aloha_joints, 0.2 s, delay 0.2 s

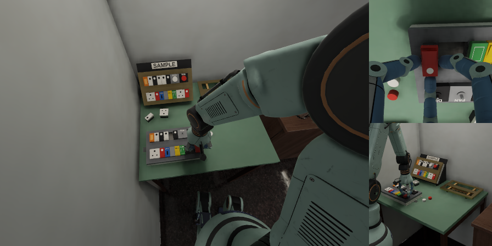R joints -33 15 130 -14 26 -29, 283 196 62, 2 0 -100, 28 96 0, 28, tips 0 -24 146, 19 11 146, -18 10 146. Torso joints 215. Base. Camera 42 219 666, 49 7 -87, 13 -99 0
[-0.572, 0.264, 2.270, -0.239, 0.458, -0.506, 0.20, 0.000, -0.024, 0.146, 0.019, 0.011, 0.146, -0.018, 0.010, 0.146, 0.215, 0.000, 0.000, 0.000]

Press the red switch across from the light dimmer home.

[-0.572, 0.264, 2.270, -0.239, 0.457, -0.505, 0.27, 0.000, -0.027, 0.147, 0.024, 0.014, 0.146, -0.023, 0.014, 0.147, 0.215, 0.000, 0.000, 0.000]
